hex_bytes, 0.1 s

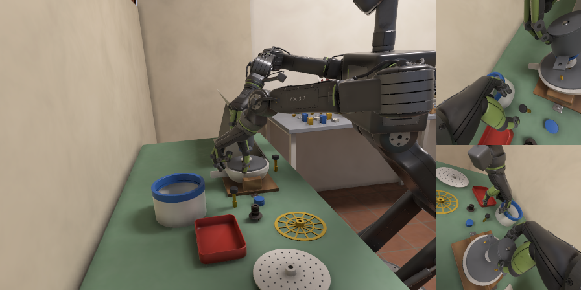R 75 266 961, 0 100 0, -75 0 -66, 48, tips 15 15 124, 24 78 126, 6 79 125, -10 42 56, -22 42 51. L 19 327 788, -1 100 0, 88 1 -47, 55, tips 15 -12 125, 24 -82 126, 6 -82 125, -10 -40 66, -21 -39 60. Base. Camera 457, -2 31 95, 100 7 0

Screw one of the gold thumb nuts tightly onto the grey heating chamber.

800801823800800800A5D8008008008008008008008008008008008008008008008008008008008008006E1800800800800800800800800800800800800800800800800800800
